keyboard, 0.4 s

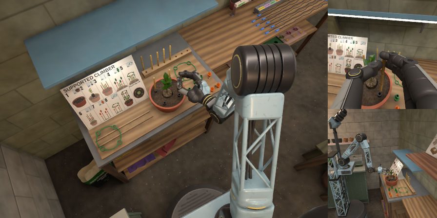R 61 917 612, -59 20 78, 79 -1 61, 4, tips 0 -10 175, 30 1 173, 0 17 179, -30 94 176. Base. Camera 2051, -3 90 43, 100 3 0

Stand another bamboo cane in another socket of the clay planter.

> a2 f9 s1 x4
